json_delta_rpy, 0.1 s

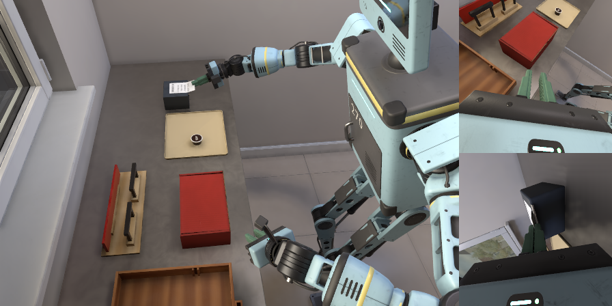R 595 -591 886, 95 16 -28, -29 2 -96, 0. L 469 259 1000, 31 -70 -65, -91 -41 0, 16. Base. Camera 585 735 1841, -8 -68 -73, -99 11 0

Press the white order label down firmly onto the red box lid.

{"right": {"position": {"x": -1.8, "y": -0.3, "z": 2.9}}, "left": {"position": {"x": 8.0, "y": -3.4, "z": -0.1}, "rotation": {"roll": 0.0, "pitch": 0.0, "yaw": 0.5}}}
